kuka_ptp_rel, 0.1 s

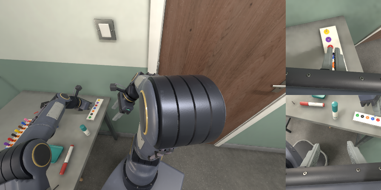R joints 70 -27 17 133 39 66 66, 279 -283 184, 48 42 -77, 66 -75 0, 60. L joints -43 78 -10 44 30 49 116, 527 -323 62, 2 -61 -79, -100 -4 0, 4. Torso joints 407. Camera 9 -72 659, 31 -60 -74, -89 -46 0

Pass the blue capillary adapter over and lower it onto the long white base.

L: PTP_REL {A1 0.04, A2 0.08, A3 0.01, A4 -0.07, A5 0.01, A6 -0.01, A7 -0.03}
L: GRIP(0.0)
